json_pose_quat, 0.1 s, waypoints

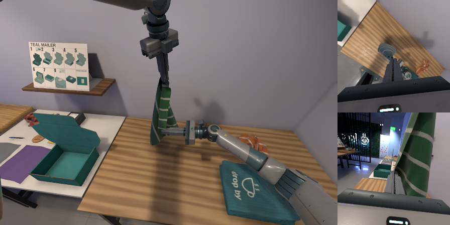R 615 106 1128, 1 99 -11, 100 -1 0, 2. L 652 101 1418, 19 -6 -98, 74 -65 18, 2. Base. Head 8 40. Camera 141 12 1666, 76 11 -65, 14 -99 0
{"right": {"position": [0.615, 0.106, 1.128], "rotation": [0.469, -0.528, -0.524, -0.476], "gripper": 0.002}, "left": {"position": [0.652, 0.101, 1.418], "rotation": [0.067, 0.905, 0.413, 0.074], "gripper": 0.002}, "base": [0.000, 0.000, 0.000], "head": [0.141, 0.697]}

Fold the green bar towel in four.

{"right": {"position": [0.611, 0.061, 1.140], "rotation": [0.431, -0.561, -0.544, -0.452], "gripper": 0.001}, "left": {"position": [0.646, 0.118, 1.413], "rotation": [0.089, 0.880, 0.465, 0.027]}, "base": [0.000, 0.000, 0.001], "head": [0.138, 0.699]}
